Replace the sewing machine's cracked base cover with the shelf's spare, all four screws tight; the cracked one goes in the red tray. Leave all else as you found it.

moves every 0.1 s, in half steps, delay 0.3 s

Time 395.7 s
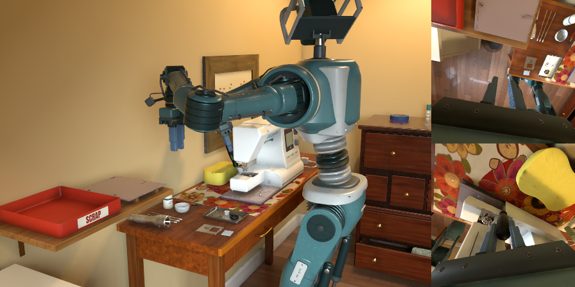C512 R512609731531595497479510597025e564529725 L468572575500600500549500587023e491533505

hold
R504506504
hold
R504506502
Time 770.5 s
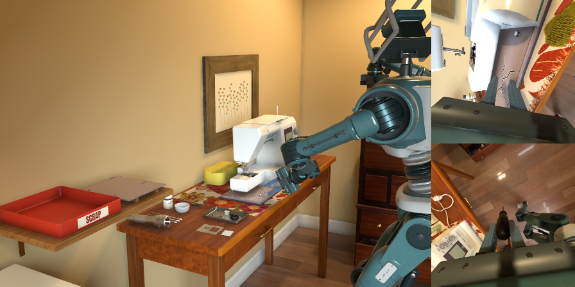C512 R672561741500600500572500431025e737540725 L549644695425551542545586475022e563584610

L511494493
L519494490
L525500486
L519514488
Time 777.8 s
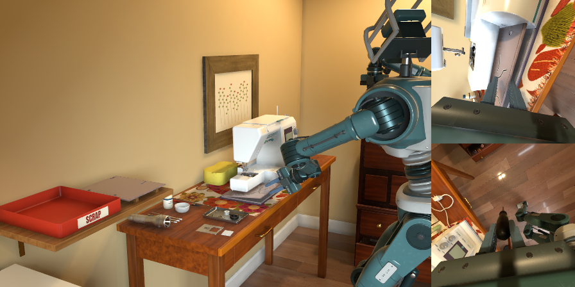C512 R672561741500600500572500431025e737540725 L550644695426552542546585474023e563584610

hold
hold
hold
hold
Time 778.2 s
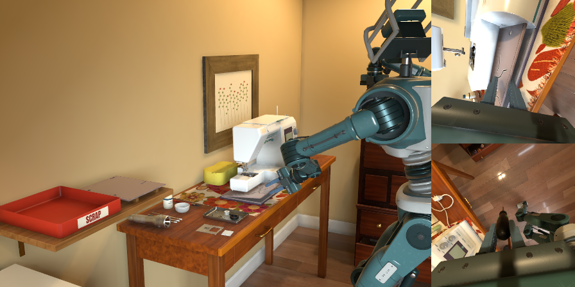C512 R672561741500600500572500431025e737540725 L550644695426552542546585474023e563584610

hold
hold
L500502500507508511497
L500502498514514523500
L500504498516516527500
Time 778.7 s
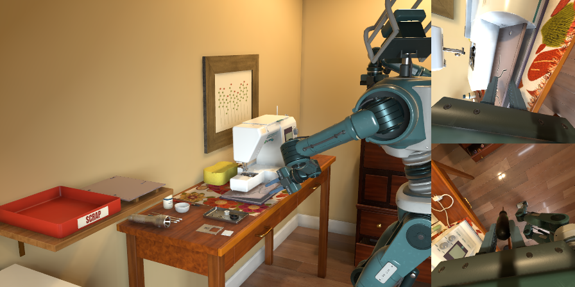C512 R672561741500600500572500431025e737540725 L550644695426552542546585474023e563584610

L500504500518518526495
L498504502518518524500e504512496
L494502505520516524500
L493500507520516524500
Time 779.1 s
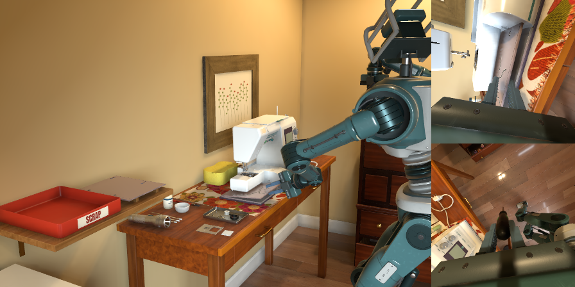C512 R672561741500600500572500431025e737540725 L550645695424536554529593479016e563588607

L495504507520516522500
L498502504513510513500
L500502500504504504497
R500500500
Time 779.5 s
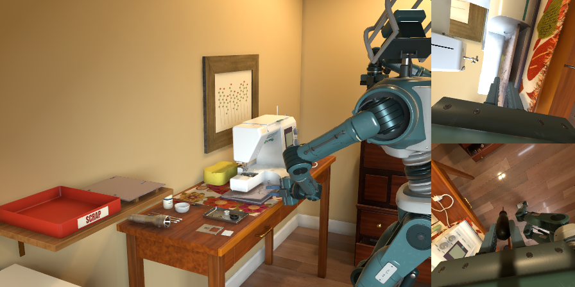C512 R672561741500600500572500431025e736540725 L549645696426515566511599490016e564590607

L500502500498500500486
hold
hold
L498498500
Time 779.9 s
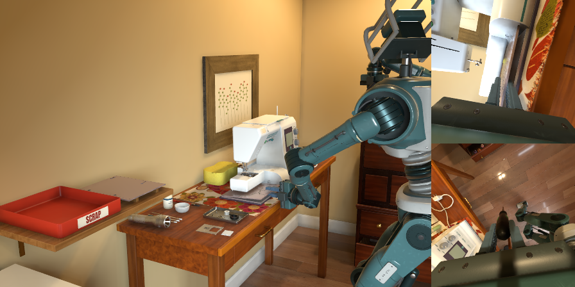C512 R672561741500600500572500431025e736540725 L548646696429507570505600495008e566592606

hold
hold
hold
hold
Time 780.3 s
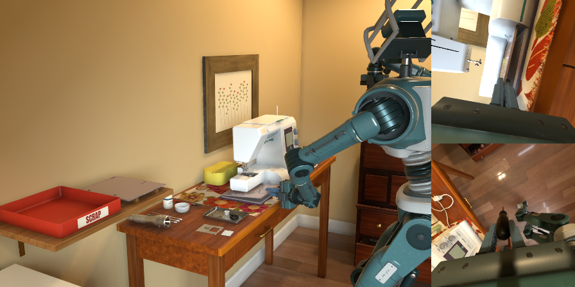C512 R672561741500600500572500431025e737540725 L548646696429508570505600494003e565591606

L498502500509500511500
L498504500516500521500
L498500500514500517500
hold
hold
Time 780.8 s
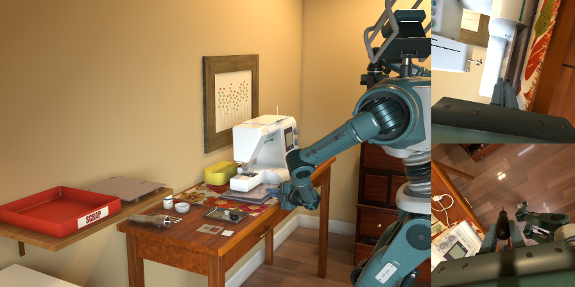C512 R672561741500600500572500431025e736540725 L549646696429502570501600498003e567593607

hold
L502498502
hold
hold
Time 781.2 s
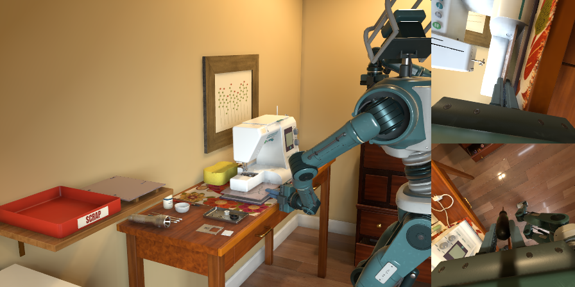C512 R672561741500600500572500431025e736540725 L548646696429496570496600502003e569595608

hold
hold
hold
hold
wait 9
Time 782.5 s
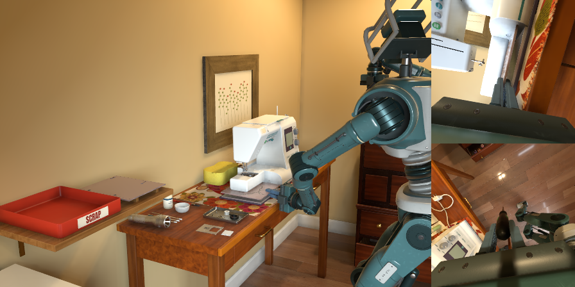C512 R672561741500600500572500431025e736540725 L548646696428497570497600501003e570595608

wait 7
L500494500
hold
hold
hold
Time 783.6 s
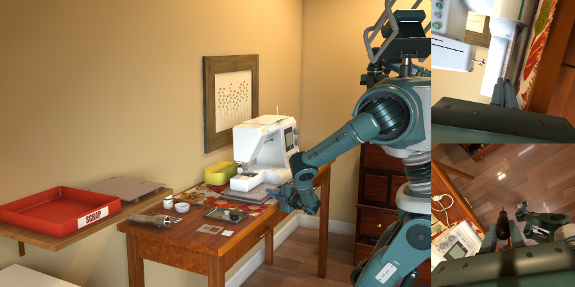C512 R672561741500600500572500431025e736540725 L548646696428497570497600501003e570595608

L502498498502500502500
L506498497500500498500
L506500497500500496500
L506502497498500496500
L504502498
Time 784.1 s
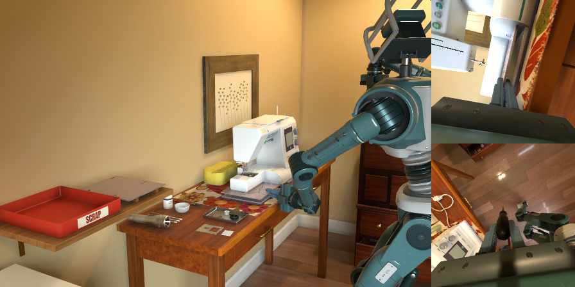C512 R672561741500600500572500431025e736540725 L548646696428498570498600501003e569595607

hold
hold
hold
hold
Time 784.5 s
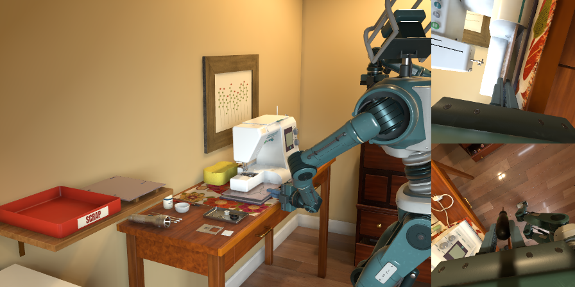C512 R672561741500600500572500431025e737540725 L549646696428500570500600500003e568594607

L500502500
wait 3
L507498493
L517498488
L521500486
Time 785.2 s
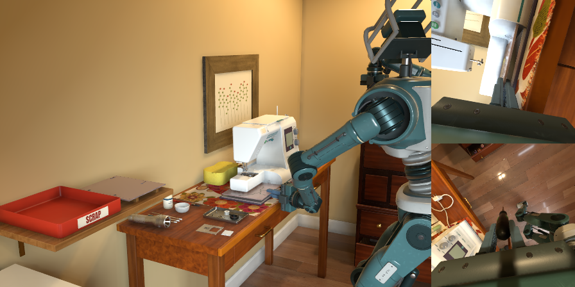C512 R672561741500600500572500431025e736540725 L549647696428500570500600500003e568595607

L521500484
L522500482
L528500479
L534498477
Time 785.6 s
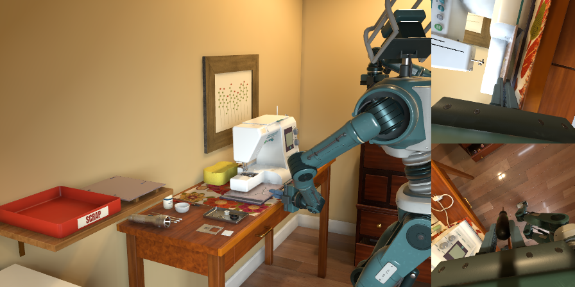C512 R672561741500600500572500431025e736540725 L553646693428500570500600500003e568595605

L538498476
L540498474
L540500474
L538500474e510520477
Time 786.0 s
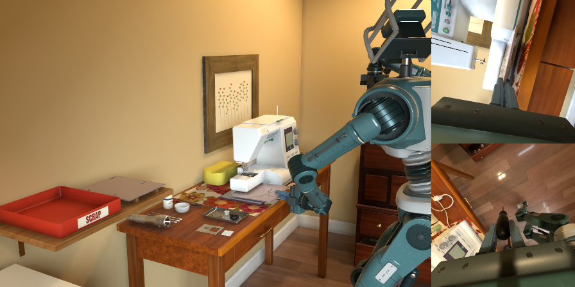C512 R672561741500600500572500431025e736540725 L560646689428501570500600499003e568597603

L538498474
L540500474
L538500476e511518483
L523498486e509514485
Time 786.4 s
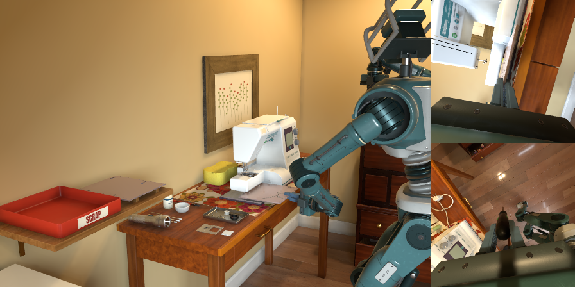C512 R672561741500600500572500431025e737540725 L567646684428501570500600499003e569600600

hold
L500498500
hold
L498498496
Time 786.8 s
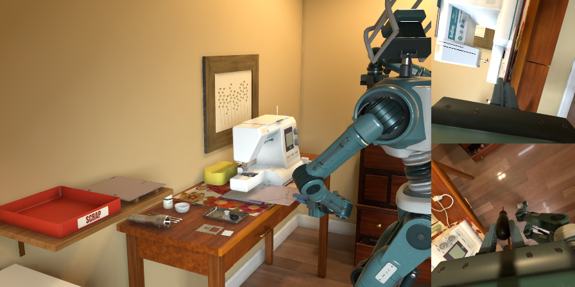C512 R672561741500600500572500431025e737540725 L575647679428501570500600499003e571603596

L490486477
L480472458e470486455
L475464448e468486439
L473462446
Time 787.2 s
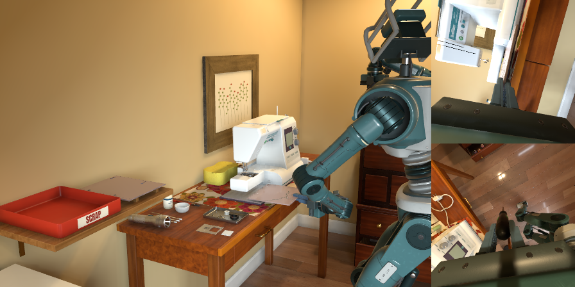C512 R672561741500600500572500431025e737540725 L574645677428501570500600499003e570603594

L473460444
L473458442
L472458436e474470430
L470456432502500502500e480470417
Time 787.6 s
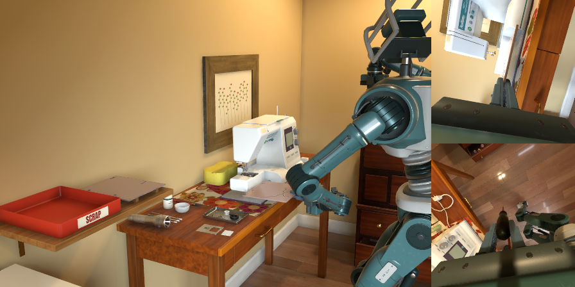C512 R672561741500600500572500431025e737540725 L569638667429501570500600499003e564600584

L470454432
L470452430
L470452430
L470454430e502454407
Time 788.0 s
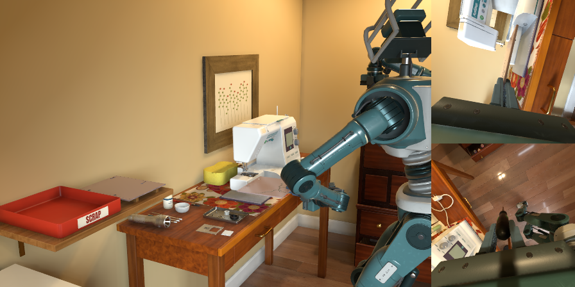C512 R672561741500600500572500431025e737540725 L562628651429501570500600500003e557590564

L468454431e511450405
L468454431e516442408
L464456433e530444407
L458462436e538444410
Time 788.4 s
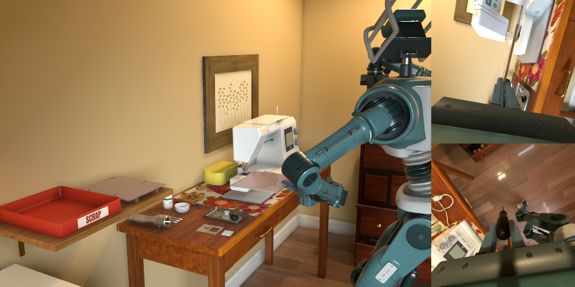C512 R672561741500600500572500431025e737540725 L556619637429501570501600499003e556582550

L452464438
L446468441
L438474441
L434476442
